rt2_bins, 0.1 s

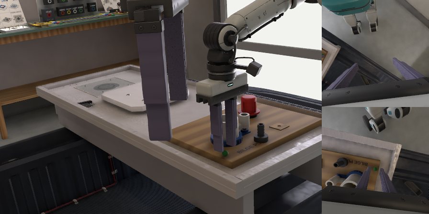R 385 -332 833, 0 0 -100, 64 77 0, 34. L 425 117 1083, 0 0 -100, 0 100 0, 128. Base. Camera 332 596 1250, 20 -93 -32, -98 -18 -9

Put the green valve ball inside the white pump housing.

0 128 128 124 128 128 128 188 128 128 128 128 128 128 0 128 128 128
